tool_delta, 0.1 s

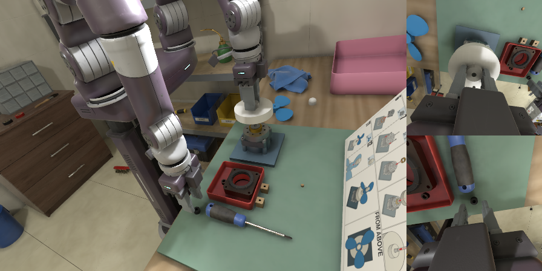R -134 437 348, 0 100 0, -46 0 -89, 32. L 67 311 553, -1 100 0, -46 0 -89, 33. Base. Camera 497, -14 57 81, 97 24 0

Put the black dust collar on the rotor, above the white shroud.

R500500500 L500500505500500500490 B500500500
